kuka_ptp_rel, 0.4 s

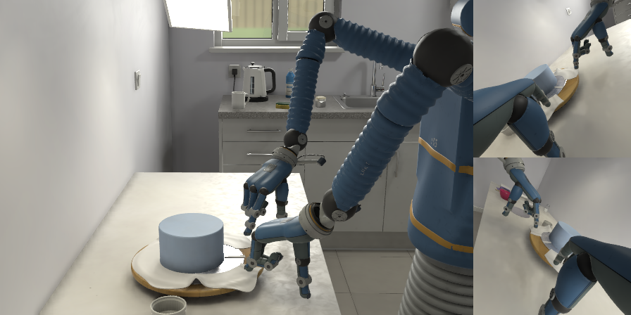R joints 116 12 21 108 -32 24 -21, 651 -50 65, 11 12 -99, 67 72 16, 104, tips 26 -18 196, 27 154 201, 10 70 120, -18 64 106. L joints 122 42 13 115 -35 20 -34, 632 299 65, 13 -9 -99, -83 54 -16, 105, tips 27 18 196, 27 -156 200, 11 -70 120, -18 -65 106. Torso joints 278. Camera 703 1648 765, 2 -96 -27, -100 -2 0

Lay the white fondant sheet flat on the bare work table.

R: PTP_REL {A1 0.20, A2 0.02, A3 0.07, A4 0.01, A5 0.03, A6 -0.23, A7 0.08}
R: GRIP(108.9)
R: SET_index({index_x -0.1, index_y 7.4, index_z -2.2})
L: PTP_REL {A1 0.20, A2 -0.07, A3 -0.03, A4 0.01, A5 0.06, A6 -0.15, A7 0.09}
L: GRIP(109.6)
L: SET_index({index_x -1.0, index_y -6.2, index_z -2.2})
